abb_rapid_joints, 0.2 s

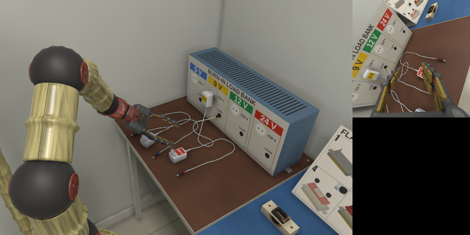R joints -49 -3 46 96 -70 60 -1, 533 230 140, 68 -47 -57, -73 -33 -60, 64. Torso joints 149. Base. Camera -22 -417 883, 53 59 -62, 75 -66 1
MoveAbsJ [-48.6,-2.6,46.0,96.1,-70.1,60.0,-1.2], vmax, fine, tool0;
g_MoveTo 63.8;
Set_torso [149.1];
Set_base [0.0,0.0,0.0];

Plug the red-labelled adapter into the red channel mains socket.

MoveAbsJ [-52.7,-4.9,50.0,103.6,-84.0,61.0,-6.4], vmax, fine, tool0;
